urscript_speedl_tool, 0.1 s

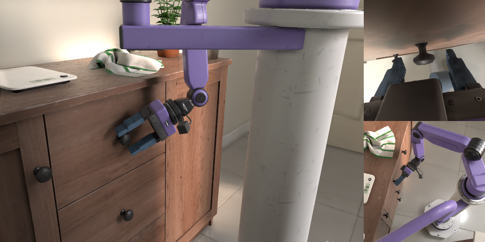R -132 320 728, -83 47 -32, 31 85 43, 70. Camera 980, 1 34 94, 100 -2 0

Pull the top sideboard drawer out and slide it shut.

speedl(in_tool([-0.053, -0.012, -0.151, 0.00, 0.00, 0.00]), a=5)
rq_move(65)
